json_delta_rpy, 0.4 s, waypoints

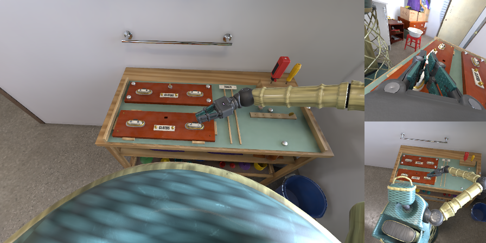R 564 32 101, -51 82 -26, 85 52 -1, 8. Base. Camera 120 15 700, 55 13 -82, 22 -97 0

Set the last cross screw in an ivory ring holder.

{"arm": {"position": {"x": -0.4, "y": -1.4, "z": -10.9}, "rotation": {"roll": 0.0, "pitch": -0.1, "yaw": 0.2}, "grip": 0.00}, "base": {"forward": 0.1, "left": 0.0, "turn_left": 0.0}}
